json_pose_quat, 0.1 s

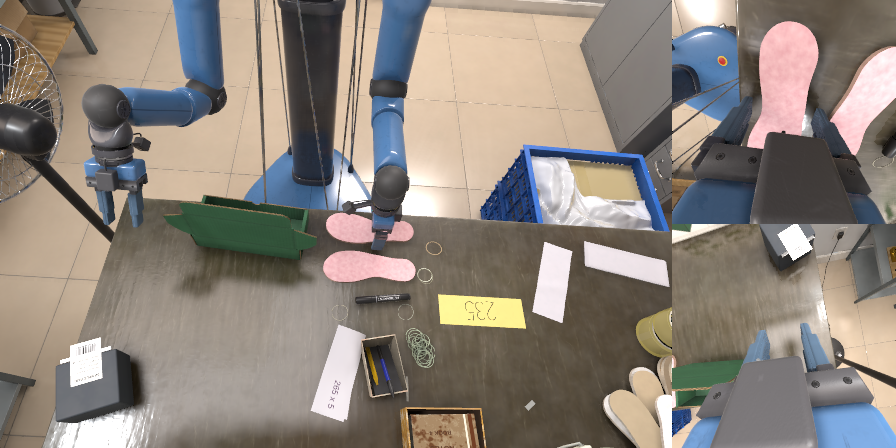R 522 -327 230, 57 -3 -82, 0 -100 3, 46. L 392 218 17, 0 0 -100, 100 1 0, 86. Base. Camera 897 95 973, -47 1 -88, -6 100 5
{"right": {"position": [0.522, -0.327, 0.230], "rotation": [0.016, 0.954, 0.005, 0.299], "gripper": 0.046}, "left": {"position": [0.392, 0.218, 0.017], "rotation": [0.000, -0.705, -0.709, -0.001], "gripper": 0.086}, "base": [0.000, 0.000, 0.000]}

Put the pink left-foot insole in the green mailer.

{"right": {"position": [0.521, -0.327, 0.230]}, "left": {"position": [0.392, 0.217, 0.015], "rotation": [-0.001, -0.705, -0.709, -0.002], "gripper": 0.090}}
